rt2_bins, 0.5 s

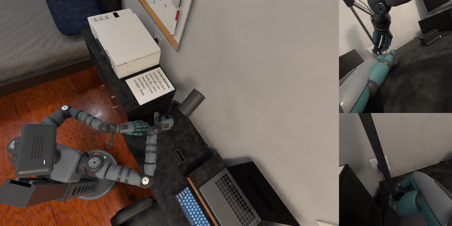R 481 -490 895, 71 16 -69, 23 -97 0, 0, tips 16 38 124, 21 49 124, 4 56 125, -13 50 122, -27 51 110. L 321 -322 824, 4 -47 -88, -48 76 -43, 29, tips 56 -104 74, 26 -141 100, 4 -154 102, -18 -145 97, -40 -123 85. Camera 58 -424 1882, 41 -7 -91, 22 -96 18

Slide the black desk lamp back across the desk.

0 133 80 128 129 128 98 255 127 129 128 128 129 129 128 128 128 128 129 129 128 128 128 128 128 128 128 128 128 178 128 128 128 128 128 128 128 128 128 128 128 128 128 128 128
